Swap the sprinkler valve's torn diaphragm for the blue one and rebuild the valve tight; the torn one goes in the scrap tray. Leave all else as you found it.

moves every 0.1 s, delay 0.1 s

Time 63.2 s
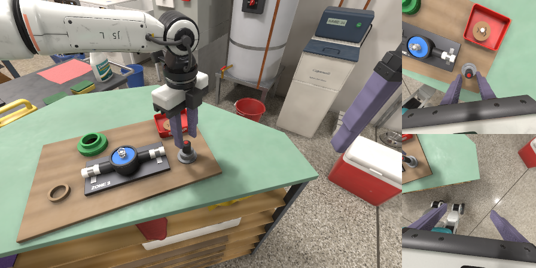C545 R572557295500600500600500492128e619490236 L492596337500600500564500577042e428518301

hold
L500507500
L500515500
L500519500
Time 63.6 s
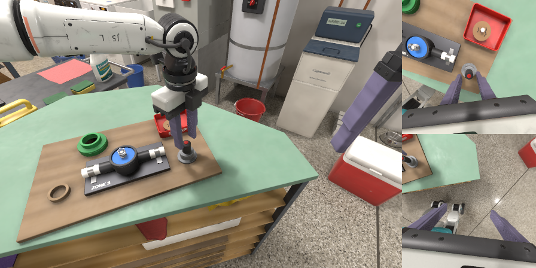C545 R572557295500600500600500492128e619490236 L492598337500600500564500577042e427518301

L500518500
L500513500
L500507500
L500503500
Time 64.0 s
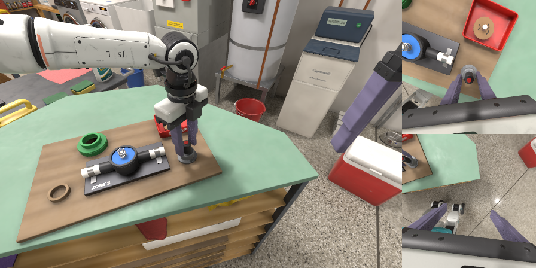C545 R572557295500600500600500492128e619490236 L492605337500600500564500577042e427522302

hold
L500500500500500500467
hold
hold
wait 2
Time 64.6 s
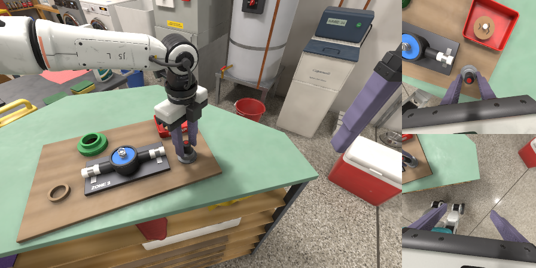C545 R572557295500600500600500492128e619490236 L492605337500600500564500577036e427522302

hold
hold
hold
L499488500
L495476499
